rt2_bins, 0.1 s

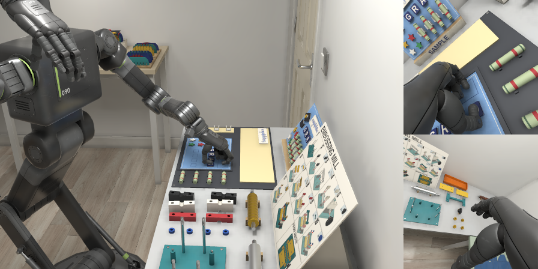R 425 -409 548, -1 0 -100, 100 0 -1, 96, tips 15 -12 123, 21 106 124, 4 106 125, -13 107 122, -28 104 102. L 469 237 -1, 0 0 -100, -93 -37 0, 17, tips 17 -25 107, 17 -70 108, 6 -44 74, -10 -41 66, -22 -39 59. Base. Camera 1080 -1048 818, -42 80 -44, 89 45 -2

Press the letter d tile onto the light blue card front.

0 128 128 128 128 128 128 0 128 128 128 128 128 128 128 128 128 128 128 128 128 128 128 128 128 131 128 128 128 203 128 129 128 128 128 128 128 128 128 128 128 128 128 128 128 128 128 128
